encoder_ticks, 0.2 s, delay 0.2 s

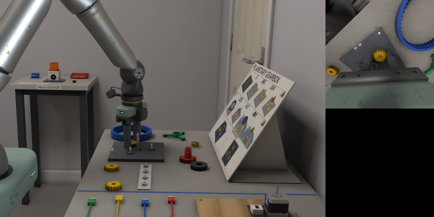R joints -37 27 0 114 0 38 67, 407 279 24, 0 0 -100, 50 86 0, 40. Torso joints 414. Base. Camera 480 -973 422, 2 97 -22, 100 -1 2
1629,2356,2052,3349,2049,2485,2813,40,414,0,0,2048

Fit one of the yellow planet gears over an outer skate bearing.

1626,2358,2050,3349,2046,2485,2816,55,414,0,0,2048
